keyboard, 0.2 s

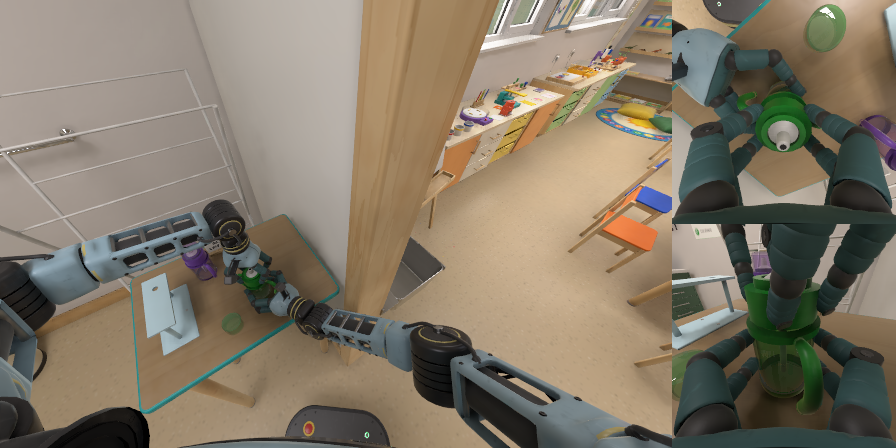R -227 632 326, -85 14 51, 52 0 85, 54, tips 19 -36 131, 19 35 131, -19 35 131, -19 -36 131. L -232 569 328, 0 100 0, -100 0 0, 40, tips 19 27 130, 19 -29 131, -19 -28 131, -19 28 130. Base. Camera 680, 0 74 67, 100 0 0

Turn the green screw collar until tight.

R> x15 L> a1 e7 x15
